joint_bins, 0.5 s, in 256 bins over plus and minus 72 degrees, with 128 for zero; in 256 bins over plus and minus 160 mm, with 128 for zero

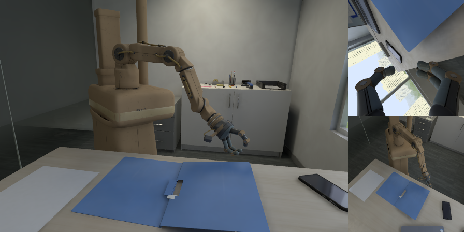R joints -27 85 70 31 -36 -163, 551 205 813, 80 19 -57, -60 18 -78, 38, tips 0 -26 109, 10 26 109, -10 26 109. Torso joints 489. Camera 949 -366 1107, -79 56 -26, 57 82 1

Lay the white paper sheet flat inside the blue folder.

132 103 147 123 135 125 90 128 128 128 128 128 128 128 128 128 128
